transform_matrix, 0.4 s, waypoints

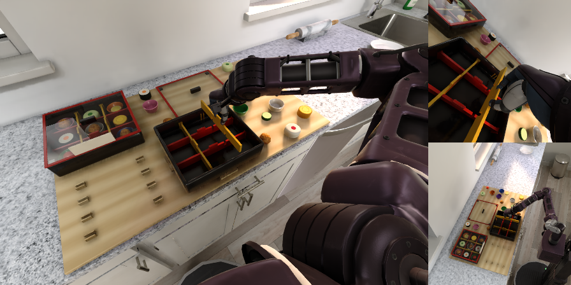R 450 -264 1031, -1 -1 -100, 100 -1 -1, 15, tips 13 19 104, 12 57 105, 6 38 53, -8 36 47, -17 34 44. Base. Camera 115 -43 1419, 53 -32 -79, -52 -85 0
matrix: 0.010 1.000 -0.006 0.450 1.000 -0.010 -0.009 -0.264 -0.009 -0.006 -1.000 1.031; gripper: 0.015; thumb: 0.013 0.019 0.104; index: 0.012 0.057 0.105; middle: 0.006 0.038 0.053; ring: -0.008 0.036 0.047; little: -0.017 0.034 0.044
base: 0.000 0.000 0.000

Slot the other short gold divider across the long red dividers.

matrix: 0.009 1.000 -0.025 0.450 1.000 -0.009 -0.006 -0.264 -0.007 -0.025 -1.000 1.024; gripper: 0.001; thumb: 0.014 0.031 0.102; index: 0.015 0.045 0.103
